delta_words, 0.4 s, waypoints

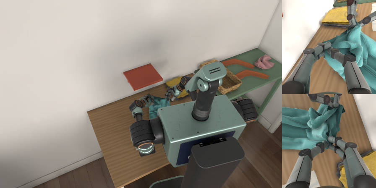R 167 1193 1050, -52 85 10, -14 -20 97, 0, tips 0 -9 145, 12 5 146, -12 4 147. L 46 1196 1049, 49 50 71, 69 28 -67, 0, tips 0 2 144, 12 -2 147, -12 -13 145. Base. Camera 1297, -2 74 68, 100 3 0

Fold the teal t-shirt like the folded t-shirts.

R right 9 up 36 near 26 tipaway 2 ccw 1 tipleft 4t500513494i500490495m500489495 L left 10 up 41 near 30 tipaway 2 tipleft 1t500490495i500511495m500505498 B500500500
